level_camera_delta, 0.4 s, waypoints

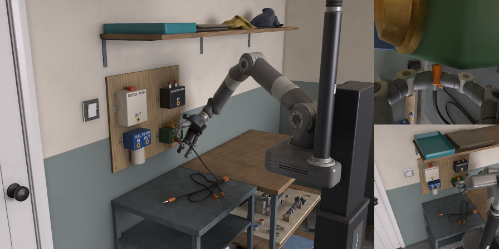R -54 592 1886, -70 54 -47, 31 82 48, 7, tips 0 -17 157, 30 94 176, 0 14 160, -30 95 176. Camera 1600, 0 26 97, 100 1 0

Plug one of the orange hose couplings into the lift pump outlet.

R500500499501500501506t500496500i500500500m500504501r500499501
